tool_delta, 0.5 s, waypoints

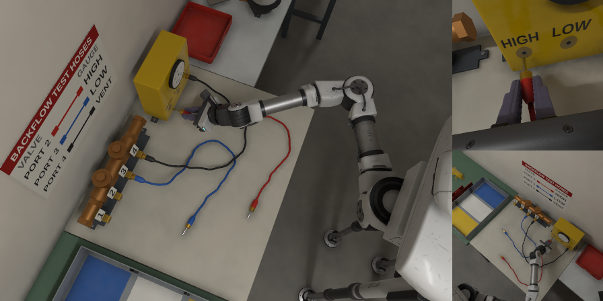R -103 1222 615, -77 57 30, 36 0 93, 16. Camera 1279, 2 93 36, 100 -3 0

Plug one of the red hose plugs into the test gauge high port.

R505501512500500500484
